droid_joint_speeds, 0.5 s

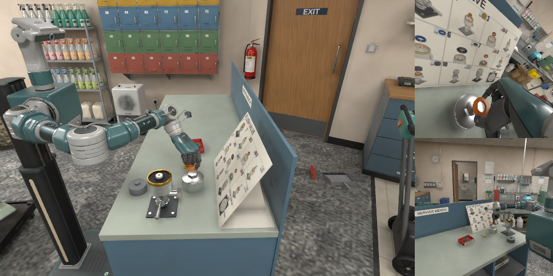R joints 91 33 -94 93 54 -93 100, 629 -121 116, 1 1 -100, 77 -64 0, 24, tips 15 19 125, 15 74 125, 6 44 64, -10 41 57, -21 40 52. Torso joints 688. Base. Camera 699 -910 648, 0 89 -46, 100 0 -1

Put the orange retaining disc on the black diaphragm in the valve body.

[0.22, 0.42, 0.14, 0.30, 0.39, -0.15, -0.22, 0.90, 0.000, 0.000, 0.000, 0.000, 0.000, 0.000, 0.000, 0.000, 0.000, -0.002, 0.003, -0.002, 0.000, 0.000, 0.000, 0.001, 0.000, 0.000, 0.000]
